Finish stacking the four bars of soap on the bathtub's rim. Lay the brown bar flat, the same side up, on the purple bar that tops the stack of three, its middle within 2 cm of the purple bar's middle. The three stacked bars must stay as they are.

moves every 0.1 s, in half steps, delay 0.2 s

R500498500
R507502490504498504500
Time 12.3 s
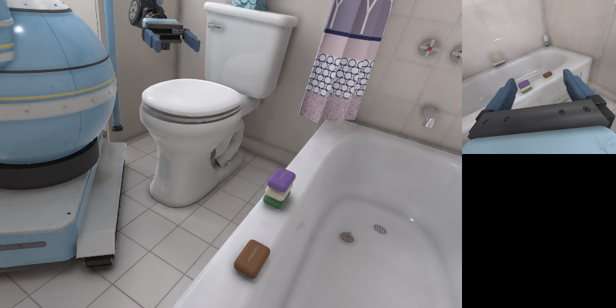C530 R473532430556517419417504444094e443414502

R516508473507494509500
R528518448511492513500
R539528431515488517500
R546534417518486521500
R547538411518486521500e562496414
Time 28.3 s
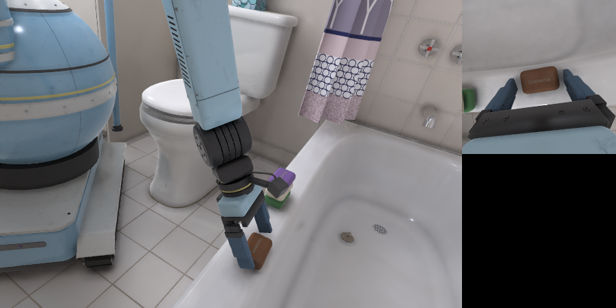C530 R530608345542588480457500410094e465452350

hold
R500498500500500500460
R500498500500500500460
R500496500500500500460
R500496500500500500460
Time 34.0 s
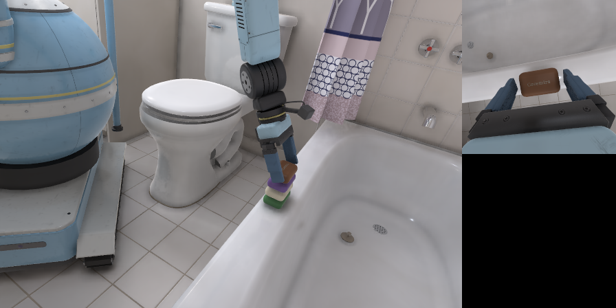C530 R548589391541588477451500413094e481433396

R466420520e479418507
R462410521e475410512
R464412519e473414514
R473430514e477432512
R483454511
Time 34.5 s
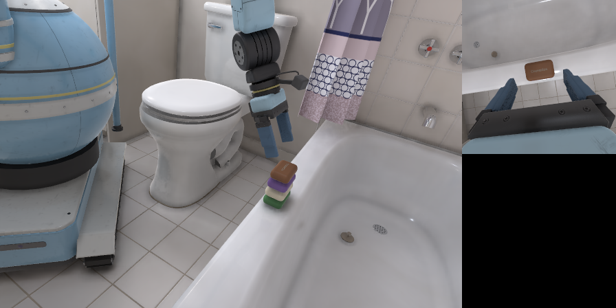C530 R541573395541588477451500413094e477418396

R492478505
hold
hold
hold
hold
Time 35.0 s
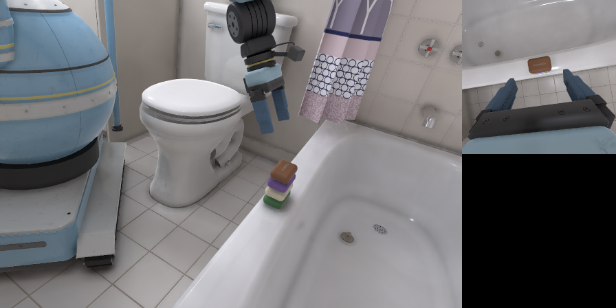C530 R536562397541588477451500413094e473407398

hold
hold
hold
hold
hold
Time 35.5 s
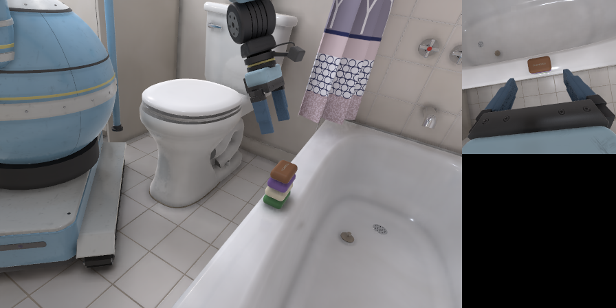C530 R537562397541588477451500413094e473407398

hold
hold
hold
hold
hold
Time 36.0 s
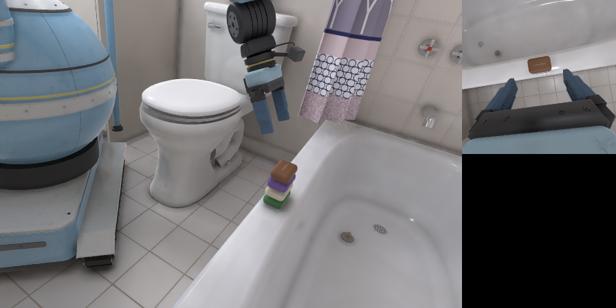C530 R537562397541588477451500413094e473407398

done
